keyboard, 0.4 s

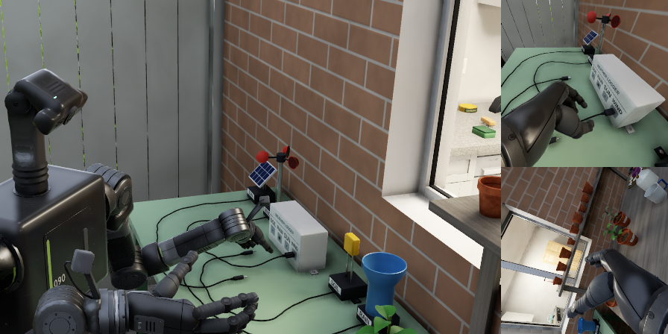R -27 490 837, 66 -16 73, 74 23 -63, 96, tips 15 -12 123, 21 106 124, 4 106 125, -13 107 122, -28 104 102. L 77 892 1724, 62 75 24, 36 0 -93, 16, tips 15 -25 124, 15 -69 125, 6 -43 72, -10 -40 64, -22 -40 57. Base. Camera 984, 1 35 94, 100 -3 0

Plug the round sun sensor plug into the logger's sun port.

R> a1 L> a77 f10 s38 i1 e1 l3 x1 thumb 0 -1 0 middle 0 0 1 little 0 0 2
